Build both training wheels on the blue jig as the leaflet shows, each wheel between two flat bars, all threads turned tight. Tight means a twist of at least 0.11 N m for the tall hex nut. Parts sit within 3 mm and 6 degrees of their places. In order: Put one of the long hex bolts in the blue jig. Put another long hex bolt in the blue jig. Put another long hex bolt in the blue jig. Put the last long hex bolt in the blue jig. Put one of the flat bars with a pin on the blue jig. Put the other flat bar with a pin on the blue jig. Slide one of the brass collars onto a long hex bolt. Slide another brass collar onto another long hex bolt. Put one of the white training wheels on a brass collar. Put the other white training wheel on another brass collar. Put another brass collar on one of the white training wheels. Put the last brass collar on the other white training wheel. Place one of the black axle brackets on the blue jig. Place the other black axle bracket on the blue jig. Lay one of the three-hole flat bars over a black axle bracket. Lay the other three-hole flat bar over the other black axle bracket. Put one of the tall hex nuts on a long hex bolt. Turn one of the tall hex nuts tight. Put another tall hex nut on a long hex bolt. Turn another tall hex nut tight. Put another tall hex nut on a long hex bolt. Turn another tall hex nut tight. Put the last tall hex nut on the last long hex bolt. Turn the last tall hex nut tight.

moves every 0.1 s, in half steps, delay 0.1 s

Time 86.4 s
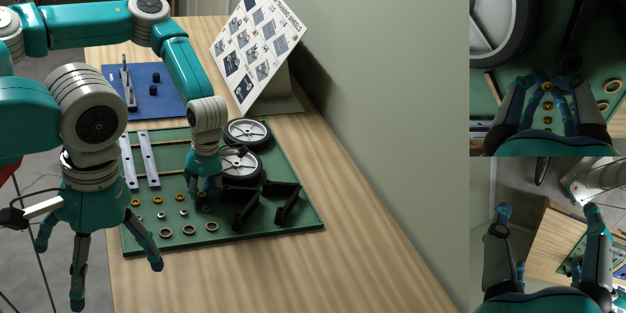C538 R466626357500600500512500599126t500427623i572500623m500572623r428500623e403569322 L496701473500600500587500451018t500515623i514500623m500483623r483500623e458626531

hold
Lt500492496r515500493
Lr514500493
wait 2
L497488502e500488500
L498472501
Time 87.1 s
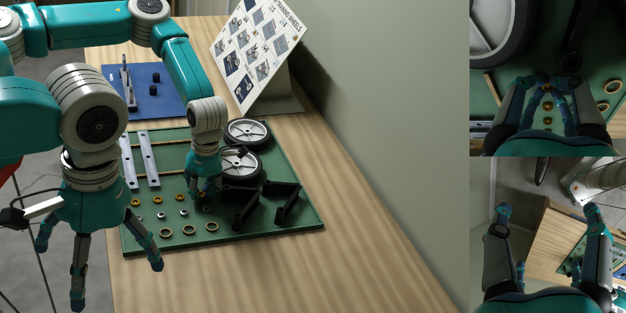C538 R466625357500600500512500599126t500427623i572500623m500572623r428500623e403569322 L496701473500600500587500451015t500513622i513500622m500484623r484500623e458626531

L499450498t500494497i491500495m500513494r513500494
L498434501t500496498i493500497m500511495r511500495
L498426507
L496428518i493499497r511499495
L490438547i492499496r511499495
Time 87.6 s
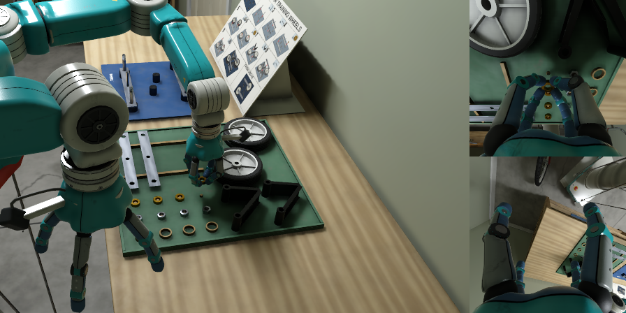C538 R466626357500600500512500599126t500427623i572500623m500572623r428500623e403569322 L496689473500600500587500451016t500513622i513500622m500484623r484500623e457618533

L486450578
L481464599
L482474606
L481482609
L481488609
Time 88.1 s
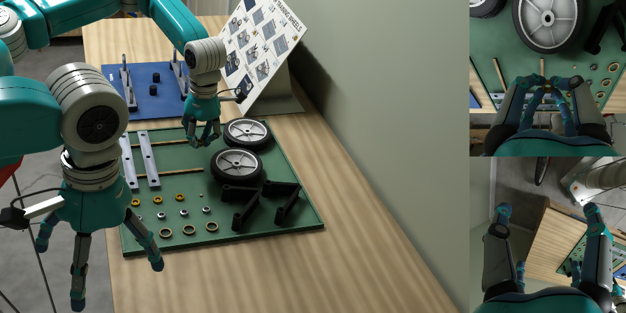C538 R466625357500600500512500599126t500427623i572500623m500572623r428500623e403569322 L492677494500600500587499451016t500514622i513500622m500484623r484500623e445612548

L480492610e436484551
L481494612i493499497m499511495r511499495e435480543
L483496610
L481496612503500500500
L481496612
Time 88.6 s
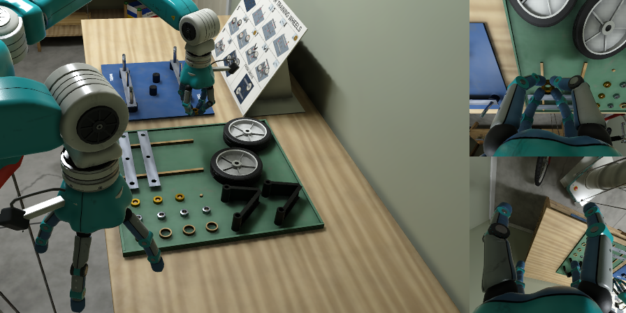C538 R466626357500600500512500599126t500427623i572500623m500572623r428500623e403569322 L488676523500600500587500451016t500514622i513500622m500484623r484500623e428608561

L483496610
L481498612
L480498610i493499496m499511494r511499495
L480496610i493499496m499511494r511499495
L482498606i493499497m499511495r511499495
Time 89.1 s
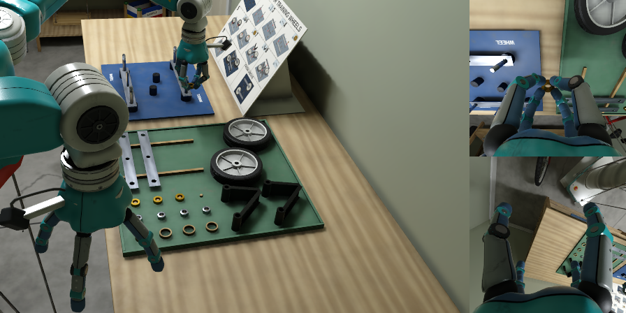C538 R466625357500600500512500599126t500427623i572500623m500572623r428500623e403569322 L483676553500600501587500450016t500514622i513500622m500484623r484500623e414606568

L485502596
L487506580
L490514550i493499497m499511495r511499495
L494522522i493499497m499511495r511499495
L498516507i493499497m499511495r511499495
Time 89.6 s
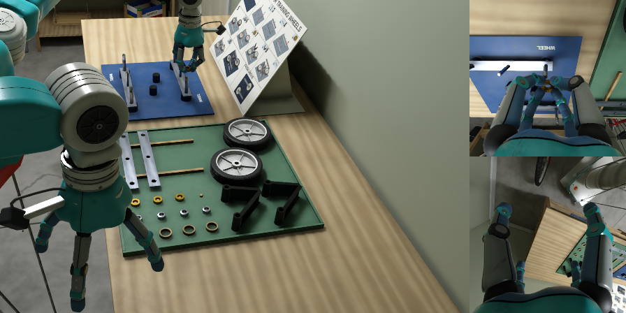C538 R466625357500600500512500599126t500427623i572500623m500572623r428500623e403569322 L480678576500600501587500450016t500514622i513500623m500484623r484500623e410606569

Li493499497m499511495r511499495
Li493499497m499511495r511499495
Li493499497m499511495r511499495
Li493499497m499511495r511499495
Li493499497m499511495r511499495
Li493499497m499511495r511499495
Li493499497m499511495r511499495
Li493499497m499511495r511499495
Li493499497m499511495r511499495
L500498500i493498497m499511495r511499495
L500504500i493498497m499511495r511499495
L500510500i493498497m499512495r511498495
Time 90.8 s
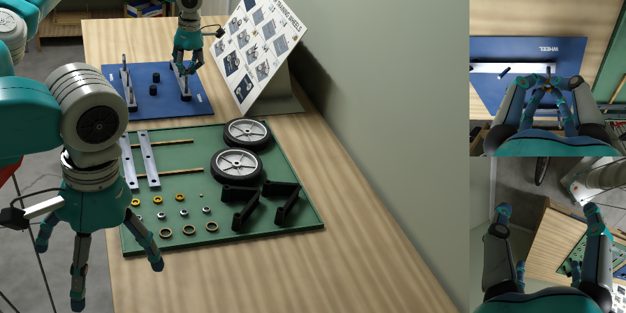C538 R466625357500600500512500599126t500427623i572500623m500572623r428500623e403569322 L480680577500600501587500451016t500514622i513500623m500484623r484500623e410606569

L500512500i493498497m499512495r511498495
L500510500i493498497m499512495r511498495
L500508500i493498497m499511494r511498495
L498506501i493498497m499512494r511498495
Li493498497m499512494r511498495
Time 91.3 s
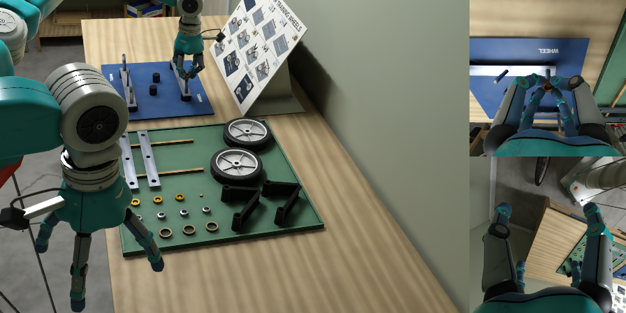C538 R466626357500600500512500599126t500427623i572500623m500572623r428500623e403569322 L480683577500600501587500451016t500514622i513500623m500484623r484500623e412607569

Li493498497m499511495r511498495
Li493498497m499511495r511498495
Li493498497m499511494r511498495
L500502500i493498497m499512494r511498495
L500516500i493498497m499512494r511498495
L497532500i493498497m499511495r511498495
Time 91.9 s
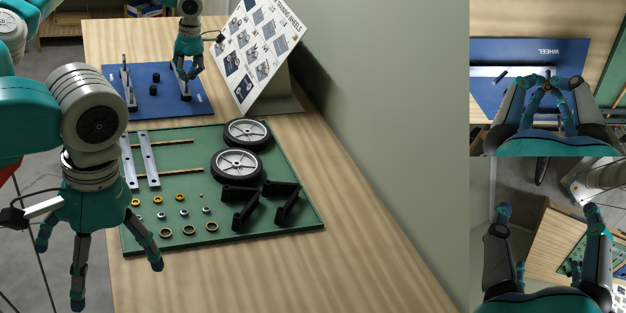C538 R466625357500600500512500599126t500427623i572500623m500572623r428500623e403569322 L480685577500600501587500451016t500514622i513500623m500485623r484500623e412607569

L497542500i493498497m499511495r511498495
L500542500i493498497m499511495r511498495
L500534500i493498497m499512494r511498495
L498522501i493498497m499512494r511498495
L498510501i493498497m498512494r512498495
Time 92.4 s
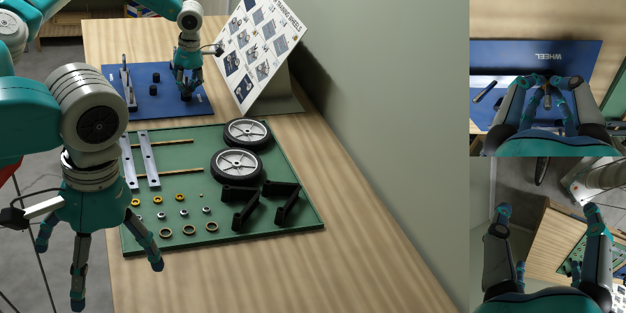C538 R466626357500600500512500599126t500427623i572500623m500572623r428500623e403569322 L480695577500600501587500451016t500514622i513500623m500485623r484500623e415611569

Li493498497m498512494r512498495
Li493498497m498512494r512498495
Li493498496m498512493r512498494
Lt500496498i494499497m499510495r509499496
Lt500499499i498500499m500503499r503500499
Lt500501500i501500500m500499500r499500500
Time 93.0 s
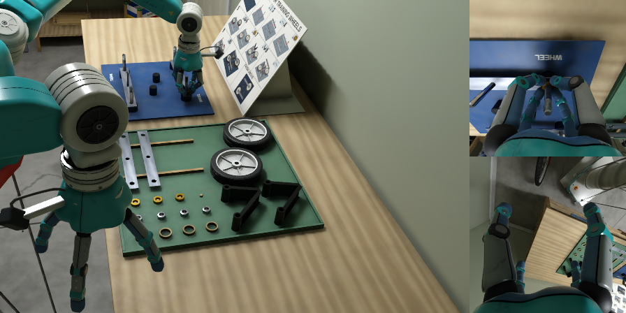C538 R466626357500600500512500599126t500427623i572500623m500572623r428500623e403569322 L480696577500600501587500451016t500514622i513500622m500485622r484500623e415611569

Lt500502500i502500500m500498500r498500500
Lt500503500i504500500m500497500r497500500
Lt500504500i505500500m500496500r496500500
Lt500507500i508500500m500493500r493500500
Lm500495500r493500500
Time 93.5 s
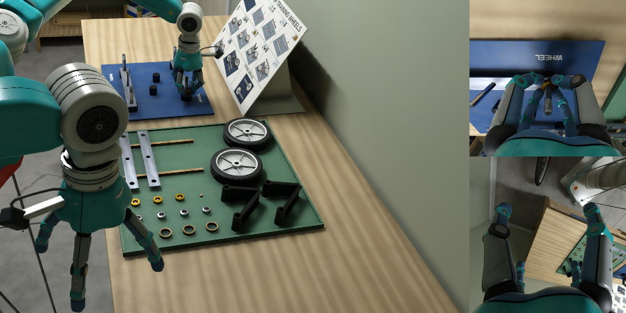C538 R466626357500600500512500599126t500427623i572500623m500572623r428500623e403569322 L480696577500600501587500451023t500517623i517500623m500481623r481500623e415611569

Lr496500500
hold
Lt500501500
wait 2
L499478498
L499456498
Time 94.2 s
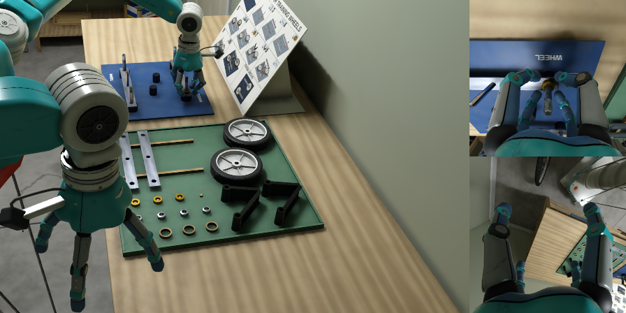C538 R466626357500600500512500599126t500427623i572500623m500572623r428500623e403569322 L480696577500600501587500451034t500523623i523500623m500476623r475500623e415611569

L499436498r501500500
L498428491t500501500i502500500m500499500r500500501
L500430467
L502444439498500501500
L504464415
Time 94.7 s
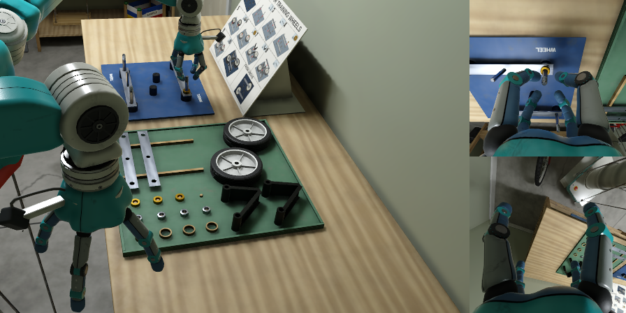C538 R466625357500600500512500599126t500427623i572500623m500572623r428500623e403569322 L480681574500600501587500450035t500524623i524500623m500476623r475500624e411607569

L503480400r500500499
L503490393
L503494390e526498491
L503498390
L505498389
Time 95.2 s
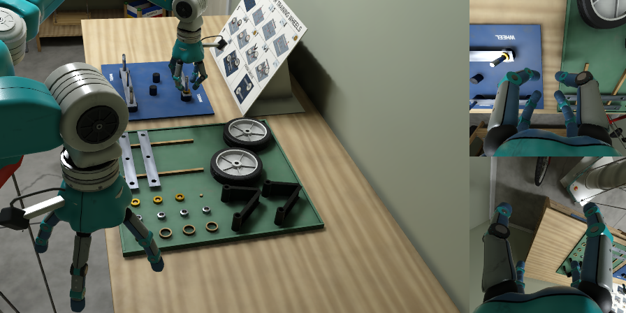C538 R466625357500600500512500599126t500427623i572500623m500572623r428500623e403569322 L481676547500600501587500450035t500524623i525500623m500475623r475500623e414606568

L501498392
L503498390
L503498390497500500500
L503498390
L504500392e564506459
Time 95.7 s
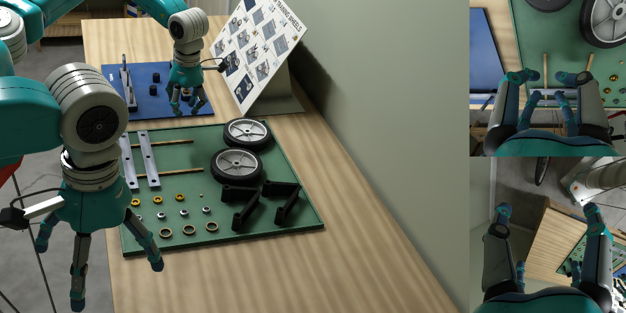C538 R466626357500600500512500599126t500427623i572500623m500572623r428500623e403569322 L482676518500600500587500450035t500524623i525500623m500475623r475500623e427608562

L503504390e567508453
L503510390e570510443
L501516394
L503522400
L503530410
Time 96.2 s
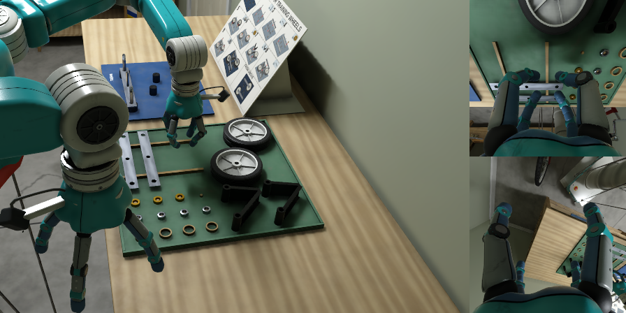C538 R466626357500600500512500599126t500427623i572500623m500572623r428500623e403568322 L483678489500600500587500450036t500524623i525500623m500475623r475500623e445611549

L501544424
L500554440
L498552464
L498544484
L496524495
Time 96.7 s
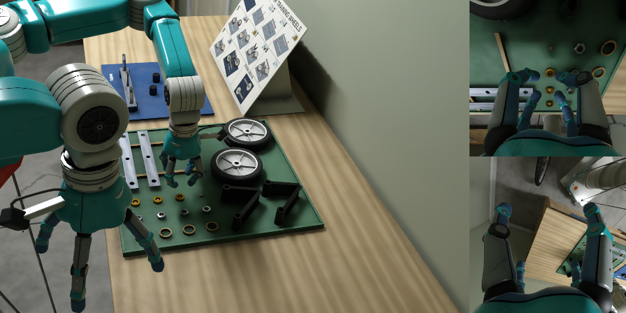C538 R466626356500600500512500599126t500427623i572500623m500572623r428500623e403568322 L484691470500600500587500450036t500524623i525500623m500475623r475500623e456619535

hold
hold
hold
hold
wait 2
L500510500
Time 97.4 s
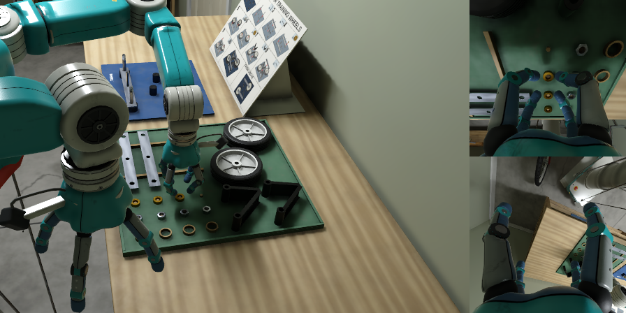C538 R466626357500600500512500599126t500427623i572500623m500572623r428500623e403568322 L484694470500600499587500450036t500524623i525500623m500475623r475500623e456621534

L500522500502502499500
L500528500
L500526500
L497522500
L497514500
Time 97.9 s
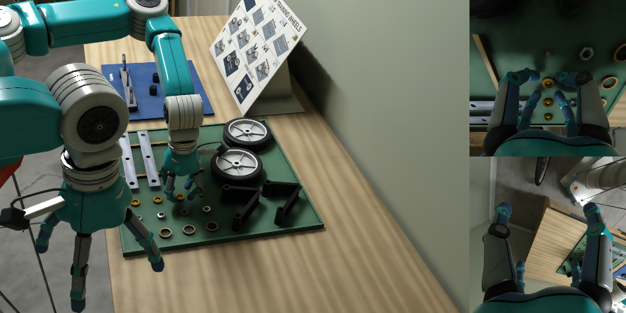C538 R466626357500600500512500599126t500427623i572500623m500572623r428500623e403568322 L484700470500600500586500450036t500524623i525500623m500475623r475500623e457624533

L498506501
L498502501
Lr500500501
Lt500497501i497500501m500503501r503500501
Lt500496501i496500501m500504501r504500501
Lt500496500i496500500m500504500r504500500
